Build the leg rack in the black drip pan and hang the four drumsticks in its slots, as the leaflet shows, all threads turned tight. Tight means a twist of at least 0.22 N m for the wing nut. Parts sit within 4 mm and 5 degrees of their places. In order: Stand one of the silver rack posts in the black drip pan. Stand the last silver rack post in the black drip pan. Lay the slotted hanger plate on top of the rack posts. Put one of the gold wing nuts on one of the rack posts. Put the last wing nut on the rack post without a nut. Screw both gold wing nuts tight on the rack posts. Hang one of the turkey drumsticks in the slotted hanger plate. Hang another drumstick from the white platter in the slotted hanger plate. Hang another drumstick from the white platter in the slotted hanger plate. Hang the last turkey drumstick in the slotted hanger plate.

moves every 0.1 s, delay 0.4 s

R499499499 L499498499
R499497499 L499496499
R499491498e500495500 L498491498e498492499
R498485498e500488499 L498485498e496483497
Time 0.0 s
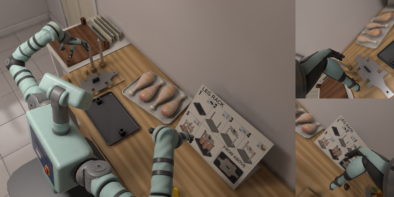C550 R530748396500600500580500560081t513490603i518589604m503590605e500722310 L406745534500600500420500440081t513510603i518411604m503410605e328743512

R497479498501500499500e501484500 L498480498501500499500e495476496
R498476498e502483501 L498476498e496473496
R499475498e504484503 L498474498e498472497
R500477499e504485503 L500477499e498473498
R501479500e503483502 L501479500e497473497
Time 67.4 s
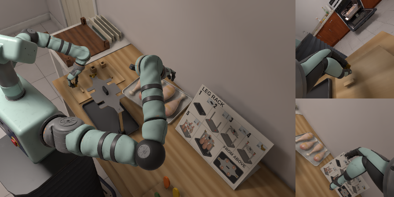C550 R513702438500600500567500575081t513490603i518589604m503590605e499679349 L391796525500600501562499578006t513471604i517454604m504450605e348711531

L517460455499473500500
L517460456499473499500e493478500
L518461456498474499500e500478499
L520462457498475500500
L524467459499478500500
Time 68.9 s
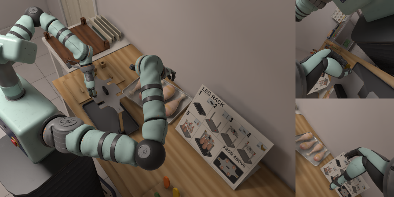C550 R513702438500600500567500575081t513490603i518589604m503590605e499679349 L438748463499600500463500593005t513470604i517455605m503451606e377684523

L525507488
L514508494
L505506498
Lt499488496i500506498
L498500500t498490497i500504499m501507497
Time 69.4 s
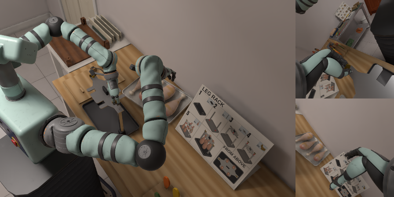C550 R513702438500600500567500575081t513490603i518589604m503590605e499679349 L462748451499600500463500593005t513471604i517455605m503451606e396688510

hold
hold
hold
L497500500501499499500
L494501500501499498500
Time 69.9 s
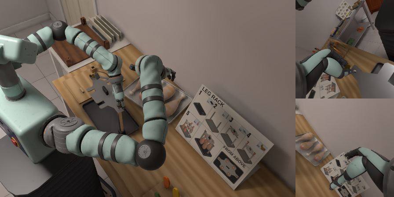C550 R513702438500600500567500575081t513490603i518589604m503590605e499679349 L465751451500600500463500593006t512471604i517455605m503451606e398690509

L493501501500500498500
L493501501500500498500
L493501501500499498500
L493501500500499498500
L495501500
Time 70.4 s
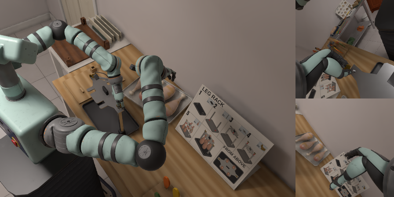C550 R513702438500600500567500575081t513490603i518589604m503590605e499679349 L464751450502600501462500592006t512472604i517455605m503450606e396689510

L497500500t501489496
L499500499
L501502498
L501502499
hold
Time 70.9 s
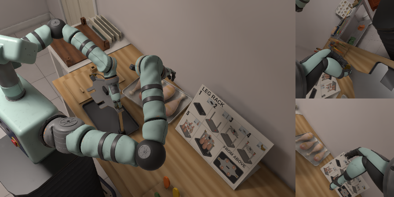C550 R513702438500600500567500575081t513490603i518589604m503590605e499679349 L462753451505600501461501592006t512472604i517455605m503450606e395689512

L498500500
L497501500
L497501500
L498502500
hold
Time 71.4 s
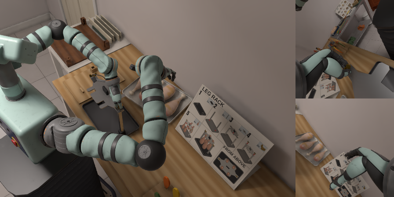C550 R513702438500600500567500575081t513490603i518589604m503590605e499679349 L463754451505600501461501592006t512471604i517455605m503450606e395690511

hold
Lt500488497i500504498m501508496
L498499500t500489497
hold
Li500503499
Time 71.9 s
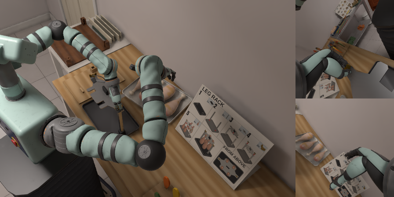C550 R513702438500600500567500575081t513490603i518589604m503590605e499679349 L462756451505600501461501592006t512471604i517455605m503450606e395691512

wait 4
R497499501501500501500
R494500502502501505500
R490501503504503509500
R486503504505505514500
R482503505507506519500
R478501507509508524500e499503496
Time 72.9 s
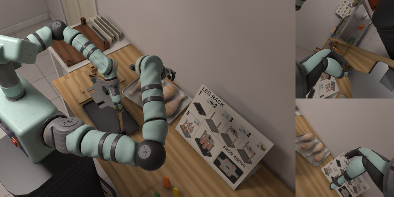C550 R512703439497600501567501574081t513490603i518589604m503590605e499680349 L462756451505600501461501592006t512472604i518455605m504451605e395691512

R475498508510511529500e498501495
R473495509510513534500 Lt501489497
R472490510510515539500
R473483511509518544500 L498499500
R477476511508520550500e498506493
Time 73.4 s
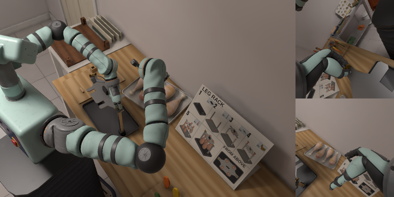C550 R501704443460590519573519565081t513490603i518589604m503590605e499681347 L462756451505600501461501592006t512472604i518455605m504451605e395691512

R483470510507522555500
R491464510505524559500
R501461509502524564500 Lt501487495i499504498m500508496
R511459509501523568500 Lt501489496i499503498
R520459511502522570500e499506496 Li500503499
